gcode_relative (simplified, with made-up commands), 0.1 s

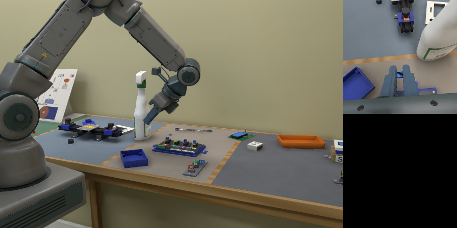R 504 -78 105, -8 66 -75, 99 15 2, 10. Base. Camera -357 -737 382, 81 53 -23, 55 -84 -1

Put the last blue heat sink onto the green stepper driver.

G91 G1 X12.8 Y-17.3 Z-7.3 A0.5 B0.7 C0.3 S0.0
